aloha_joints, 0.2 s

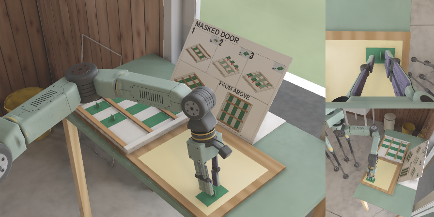R joints -33 93 83 94 82 83 16, 760 -190 44, 6 -24 -97, -98 -22 0, 27. Torso joints 617. Camera 273 -821 854, 39 72 -58, 88 -48 -1
[-0.578, 1.630, 1.457, 1.648, 1.438, 1.440, 0.277, 0.22, 0.617]

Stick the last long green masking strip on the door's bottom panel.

[-0.581, 1.614, 1.473, 1.657, 1.454, 1.424, 0.275, 0.12, 0.617]
